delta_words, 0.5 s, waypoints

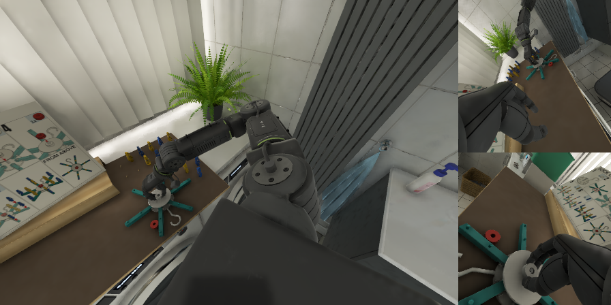R -265 528 277, -1 100 -1, -95 -1 -31, 18, tips 13 22 104, 20 53 105, 6 54 105, -9 36 47, -18 35 43. L -518 381 -58, 0 100 0, -46 1 -89, 14, tips 12 -21 104, 12 -58 105, 6 -36 62, -8 -34 55, -18 -33 50. Base. Head -63 47. Camera 585, 0 73 69, 100 0 0

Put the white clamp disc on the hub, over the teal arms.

R down 15 close 15t501513496i499494498m500493497r500500500l500500500 L right 0 close 1t500500500i500500500m500500500r500500499l500500500 B500500500
